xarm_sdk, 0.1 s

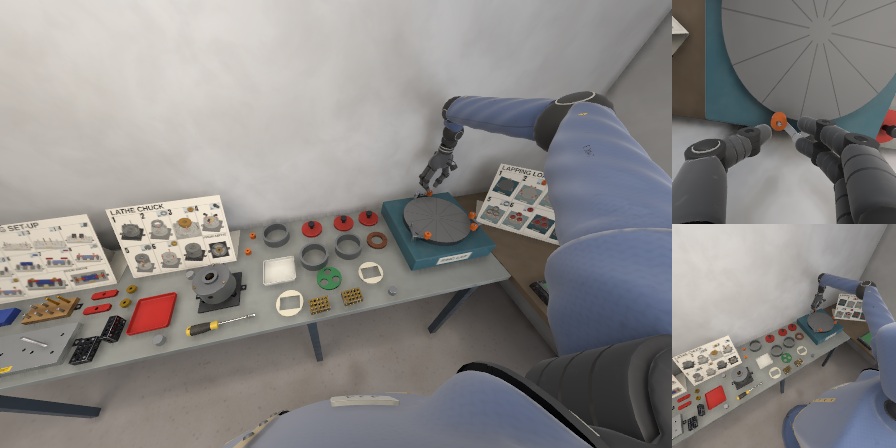R 919 -669 180, 1 3 -100, -12 99 3, 32, tips 0 -28 176, 15 27 178, -15 27 178. Base. Head -12 46. Camera 137 -26 845, 68 -14 -72, -21 -98 0
arm.set_servo_cartesian([918.7, -669.1, 179.8, 178.4, 0.9, -172.9])
arm.set_gripper_position(177)
arm.move_thumb(0.0, -27.6, 176.2)
arm.move_index(15.2, 26.7, 178.2)
arm.move_middle(-15.2, 26.5, 177.9)
base.move(0.0, 0.0, 0.0)
head.move(-12.1, 46.0)

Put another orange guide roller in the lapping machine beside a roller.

arm.set_servo_cartesian([918.7, -626.9, 191.0, 178.3, 1.1, -171.7])
arm.move_thumb(0.0, -27.5, 176.1)
arm.move_index(15.2, 26.0, 177.5)
arm.move_middle(-15.2, 25.9, 177.8)
head.move(-11.9, 46.1)
